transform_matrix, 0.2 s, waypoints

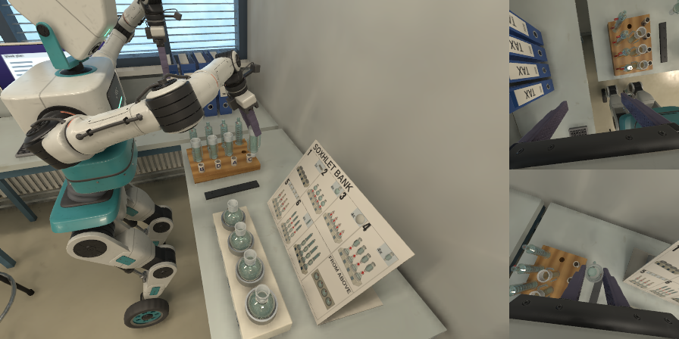R 567 -82 235, 35 8 -93, 20 -98 -1, 40. L 300 300 352, 0 0 -100, 0 -100 0, 128. Base. Camera 322 -805 672, 25 73 -63, 95 -31 2
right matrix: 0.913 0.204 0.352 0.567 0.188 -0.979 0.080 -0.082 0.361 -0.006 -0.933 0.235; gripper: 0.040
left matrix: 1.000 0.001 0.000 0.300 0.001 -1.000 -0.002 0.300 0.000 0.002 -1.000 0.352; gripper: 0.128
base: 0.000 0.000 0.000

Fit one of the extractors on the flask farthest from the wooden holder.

right matrix: 0.903 -0.254 0.345 0.555 -0.237 -0.967 -0.092 -0.215 0.357 0.001 -0.934 0.255; gripper: 0.030
left matrix: 1.000 0.001 0.001 0.299 0.001 -1.000 -0.001 0.300 0.001 0.001 -1.000 0.353
base: -0.001 0.000 0.000
